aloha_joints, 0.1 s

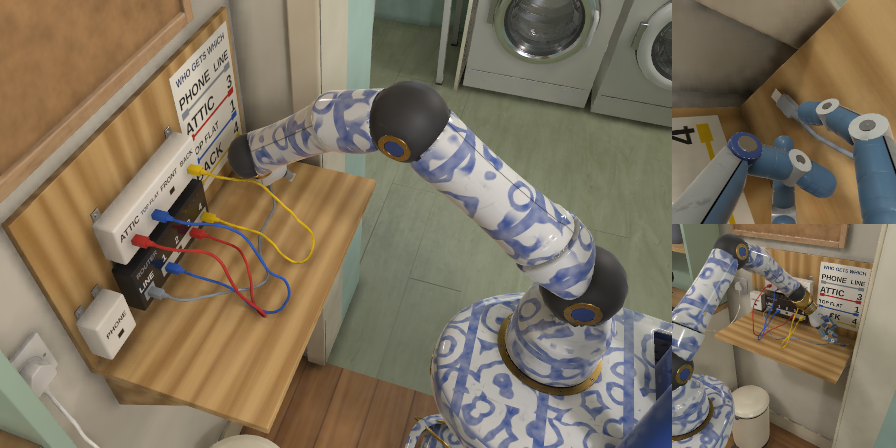R joints -4 45 -16 87 129 -40 104, 639 -235 47, 22 -68 -69, -23 66 -72, 31, tips 0 28 102, 19 10 147, -18 10 147. Torso joints 511. Base. Camera 223 568 827, 22 -65 -73, -95 -33 0
[-0.068, 0.786, -0.279, 1.526, 2.245, -0.698, 1.813, 0.22, 0.000, 0.028, 0.102, 0.019, 0.010, 0.147, -0.018, 0.010, 0.147, 0.511, 0.000, 0.000, 0.000]

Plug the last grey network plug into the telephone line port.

[-0.061, 0.796, -0.277, 1.514, 2.246, -0.696, 1.809, 0.22, 0.000, 0.028, 0.103, 0.019, 0.010, 0.147, -0.018, 0.010, 0.147, 0.511, 0.000, 0.000, 0.000]
